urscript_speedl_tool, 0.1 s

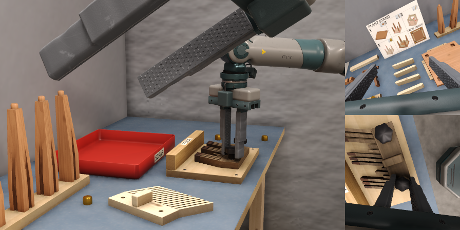R 151 340 1180, 0 100 0, 69 0 -72, 32. L -49 46 402, -80 55 25, 44 24 86, 128. Base. Camera 397, 0 20 98, 100 0 0

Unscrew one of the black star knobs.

speedl(in_tool([0.000, 0.000, 0.000, -0.01, 0.00, -2.12]), a=5) # right
rq_move(210) # right
speedl(in_tool([0.000, 0.000, 0.000, 0.00, 0.00, 0.00]), a=5) # left
rq_move(0) # left
set_base([0.000, 0.000, 0.00])
